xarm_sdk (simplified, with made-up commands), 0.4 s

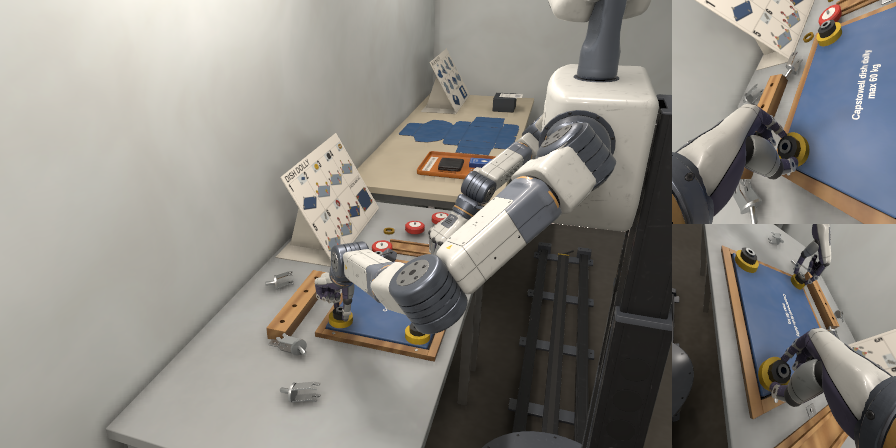R 343 -131 54, 1 0 -100, 65 76 0, 23, tips 15 20 124, 15 72 125, 7 43 74, -10 40 66, -22 39 59. L 534 157 55, 0 0 -100, -70 72 0, 21, tips 15 -22 125, 14 -72 126, 6 -43 74, -10 -40 66, -22 -39 60. Base. Camera 88 1218 847, 35 -83 -44, -93 -37 -4
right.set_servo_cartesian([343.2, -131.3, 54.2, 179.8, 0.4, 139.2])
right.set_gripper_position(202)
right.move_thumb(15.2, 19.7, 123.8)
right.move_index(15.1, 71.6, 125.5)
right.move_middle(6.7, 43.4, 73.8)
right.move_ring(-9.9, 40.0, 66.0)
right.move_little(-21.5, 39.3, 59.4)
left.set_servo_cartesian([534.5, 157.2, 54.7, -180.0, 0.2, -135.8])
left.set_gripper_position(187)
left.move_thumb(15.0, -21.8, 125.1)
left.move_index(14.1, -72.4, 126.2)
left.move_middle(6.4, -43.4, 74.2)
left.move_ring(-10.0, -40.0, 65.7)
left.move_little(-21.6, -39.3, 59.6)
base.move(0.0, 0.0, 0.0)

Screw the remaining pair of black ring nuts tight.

right.set_servo_cartesian([342.6, -131.7, 54.0, 179.9, 0.2, 123.6])
right.set_gripper_position(23)
right.move_thumb(18.8, 57.8, 111.6)
right.move_index(20.4, 37.3, 111.9)
right.move_middle(6.7, 43.5, 68.5)
right.move_ring(-9.8, 39.9, 60.7)
right.move_little(-21.0, 39.4, 55.3)
left.set_servo_cartesian([533.7, 157.9, 53.4, -180.4, 0.4, -168.3])
left.set_gripper_position(27)
left.move_thumb(19.1, -57.9, 111.8)
left.move_index(21.1, -36.0, 111.1)
left.move_middle(6.4, -43.5, 69.6)
left.move_ring(-10.0, -40.5, 61.1)
left.move_little(-20.5, -39.3, 56.3)
